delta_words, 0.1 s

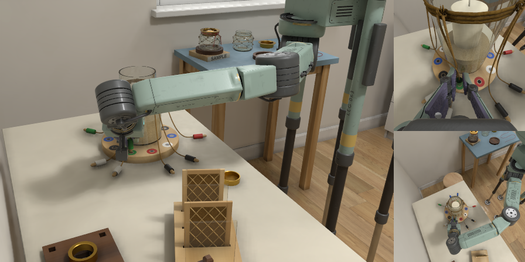R -155 458 889, -4 67 74, 100 2 3, 12. Base. Camera 522, 1 44 90, 100 -2 0

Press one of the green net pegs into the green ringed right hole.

R down 5 away 1 close 6 B500500500
